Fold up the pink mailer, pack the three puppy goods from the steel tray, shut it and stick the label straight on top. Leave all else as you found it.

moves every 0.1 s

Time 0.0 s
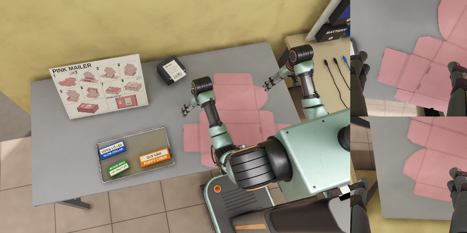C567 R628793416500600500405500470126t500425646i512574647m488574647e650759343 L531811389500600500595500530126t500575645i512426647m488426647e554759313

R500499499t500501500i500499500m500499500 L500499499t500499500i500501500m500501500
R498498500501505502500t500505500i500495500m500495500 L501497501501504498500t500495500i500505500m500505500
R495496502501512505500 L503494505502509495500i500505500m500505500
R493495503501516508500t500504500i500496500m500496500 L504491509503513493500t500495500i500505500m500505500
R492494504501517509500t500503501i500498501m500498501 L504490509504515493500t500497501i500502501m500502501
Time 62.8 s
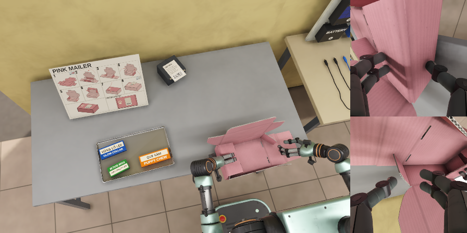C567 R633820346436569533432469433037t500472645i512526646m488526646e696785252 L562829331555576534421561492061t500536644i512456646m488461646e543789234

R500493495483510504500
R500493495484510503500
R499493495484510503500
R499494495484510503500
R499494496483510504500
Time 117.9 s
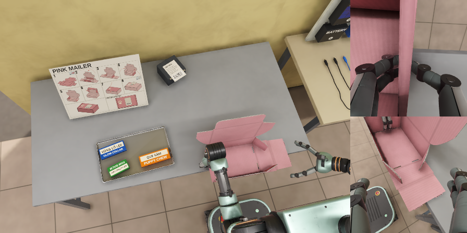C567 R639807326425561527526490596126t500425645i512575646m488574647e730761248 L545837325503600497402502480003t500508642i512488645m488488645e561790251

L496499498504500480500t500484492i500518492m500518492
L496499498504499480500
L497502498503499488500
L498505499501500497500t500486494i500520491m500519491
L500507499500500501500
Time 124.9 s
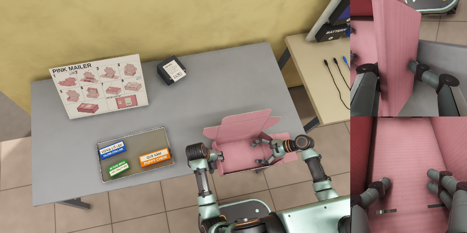C567 R604839342426567498487489599060t500461645i512538647m488538647e664790266 L554836332549587506415549482004t500507642i512486646m488486646e542789251

L500508500t500483491i500515494m500514495
Rm500499500 L500511499t500485492
Rm500498500 L500513500i500515495
L501515500t500488494i500516494
L501518500t500491497i500516494m500516494
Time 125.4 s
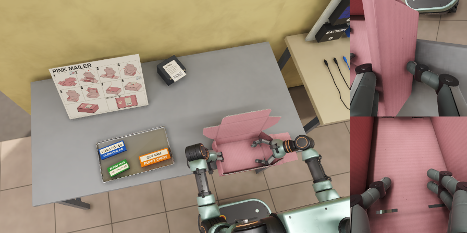C567 R604839342426567498487489599059t500463645i512538647m488539647e664790267 L553838332549587507415549483002t500504640i512484647m488485647e541789252

Rt500495501 L501520499t500492498m500516494
L501520499t500493498i500516494m500516494
Rt500494502
Rt500493502
Rt500493501
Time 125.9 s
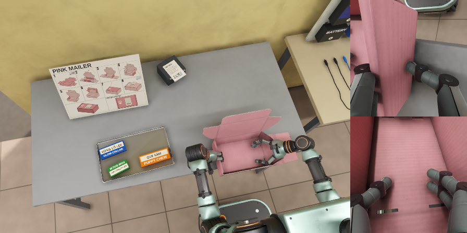C567 R605839342426567498487489599058t500463646i512538647m488538647e664790267 L553838332548587508414549483002t500503639i512484646m488484646e541789252

Rt500492501
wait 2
Rt500491501 L502521499
L502523499
hold
Rt500490500
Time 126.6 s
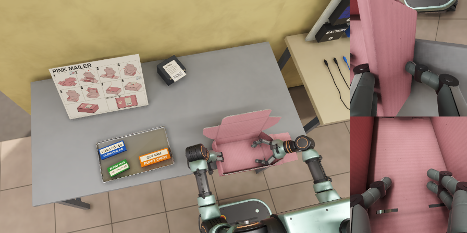C567 R605839342426567499487488599058t500463646i512538647m488538647e664790267 L553838332548587508414549483002t500503639i512483646m488483646e541789252

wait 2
Rt500490501
Rt500490501
hold
L502520499
R500507499t500489501 L502517499
R497497498501499500500 L502515499
R494486497501499503500 L502513499
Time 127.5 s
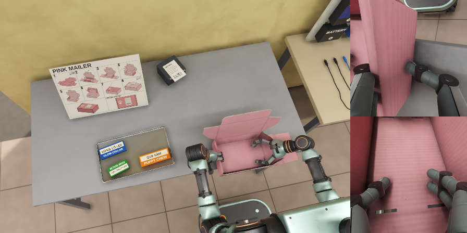C567 R604839341426567498487488598064t500458646i512538647m488538647e664790266 L553838332548587507414548483002t500503639i512483646m488483646e542789251

R488480497501500510500t500494500
R485482497500500515500t500505500
R483487497499499518500t500508500
R482491498499499518500t500509499
R488495500500500512500
